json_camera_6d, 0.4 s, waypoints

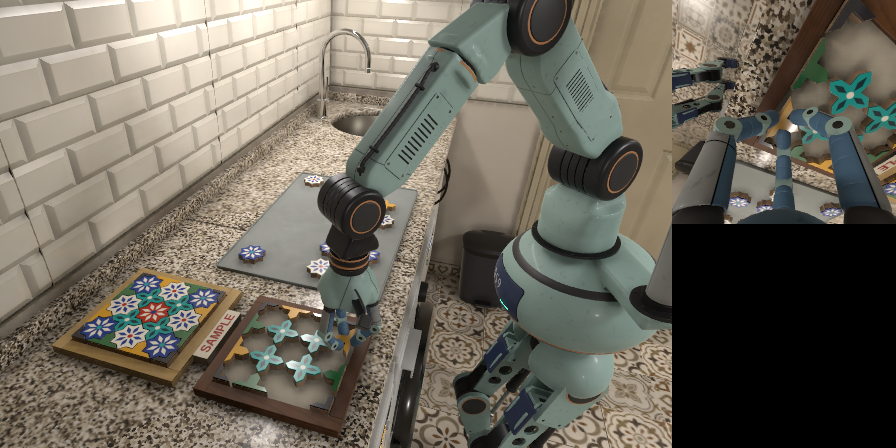R 17 189 755, -2 86 52, -96 -16 24, 16, tips 0 -15 146, 14 8 146, -14 8 146. Base. Camera 596, 3 -86 -51
{"arm": {"position": [0.017, 0.189, 0.755], "rotation": [-0.291, 0.489, -0.822, -0.957, -0.163, 0.241], "gripper": 0.016, "thumb": [0.000, -0.015, 0.146], "index": [0.014, 0.008, 0.146], "middle": [-0.014, 0.008, 0.146]}, "base": [0.000, 0.000, 0.000]}

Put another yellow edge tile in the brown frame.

{"arm": {"position": [0.019, 0.193, 0.756], "rotation": [-0.291, 0.489, -0.822, -0.957, -0.163, 0.241], "gripper": 0.001, "thumb": [0.000, -0.008, 0.143], "index": [0.005, 0.004, 0.141], "middle": [-0.005, 0.003, 0.141]}, "base": [0.000, 0.000, 0.000]}
